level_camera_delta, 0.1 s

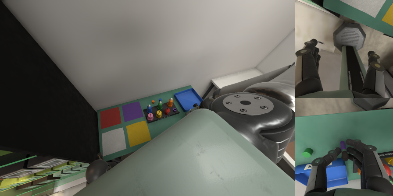R 330 757 346, -14 99 7, -94 -12 -32, 14, tips 0 -17 145, 23 14 147, 0 15 147, -23 14 147. L -185 704 3, 0 100 0, 83 0 55, 126, tips 0 76 145, 23 -74 147, 0 -74 147, -23 -74 147. Base. Camera 805, 0 82 58, 100 1 0

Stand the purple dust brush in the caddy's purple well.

R500500500500500500486t500505498i500498499m500497499r500498499 L500500500500500500500
